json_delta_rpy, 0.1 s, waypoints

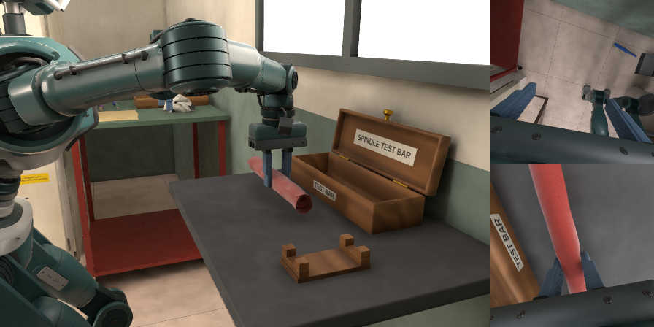R 495 -243 45, 0 0 -100, -100 8 0, 28. L 409 407 122, 0 0 -100, 0 -100 0, 110. Base. Camera 112 -974 328, 37 88 -29, 92 -39 -1

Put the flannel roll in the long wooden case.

{"right": {"position": {"x": 9.2, "y": -3.9, "z": 50.0}, "rotation": {"roll": 0.0, "pitch": -0.3, "yaw": 0.5}, "grip": 0.00}, "left": {"position": {"x": -0.6, "y": 0.4, "z": 0.2}, "rotation": {"roll": 0.0, "pitch": -0.1, "yaw": 0.0}}, "base": {"forward": 0.0, "left": -0.3, "turn_left": 0.0}}
